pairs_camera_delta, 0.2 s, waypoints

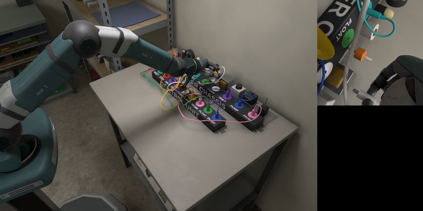R 268 -136 939, 94 33 12, 13 -64 76, 1, tips 18 35 106, 19 56 108, 7 46 62. Base. Camera 1537, -8 -72 -69

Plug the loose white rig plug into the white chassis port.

position x=+5 y=+35 z=+33 rotation rx=-0.1 ry=+0.1 rz=+0.1 grip=-1 thumb thumb_x=+1 thumb_y=+11 thumb_z=-6 index index_x=+2 index_y=-12 index_z=-7 middle middle_x=+0 middle_y=+0 middle_z=+0 | base forward=+0 left=+0 turn_left=+0.0
